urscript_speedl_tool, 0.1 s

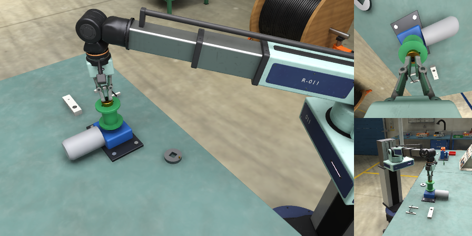R -225 571 764, 0 100 0, -96 0 -28, 9. Base. Camera 755, 0 66 75, 100 0 0

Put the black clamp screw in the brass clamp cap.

speedl(in_tool([-0.002, -0.004, 0.000, 0.01, -0.01, 1.90]), a=5)
rq_move(254)
set_base([0.000, 0.000, 0.00])
